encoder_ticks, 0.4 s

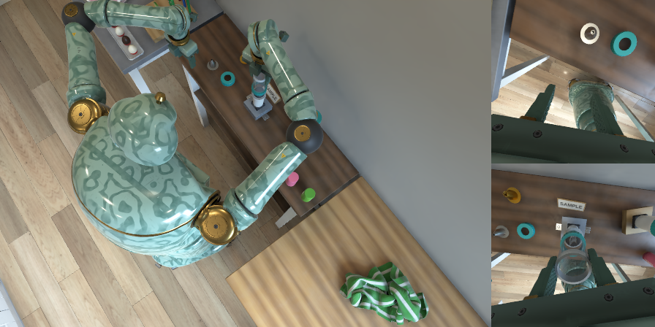R joints 122 13 -96 77 -108 114 -157, 530 -36 233, 0 0 -100, 6 -100 0, 46. L joints 114 53 -97 113 134 -110 90, 463 242 148, 0 1 -100, -9 -100 -1, 56. Torso joints 266. Base. Camera 56 -340 1203, 21 16 -96, 62 -79 0
3433,2192,956,2923,821,3350,257,46,3348,2653,942,3335,3576,794,3074,56,266,0,0,2048

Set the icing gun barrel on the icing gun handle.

3427,2195,958,2926,821,3343,260,43,3348,2653,943,3335,3576,794,3074,56,266,0,0,2048
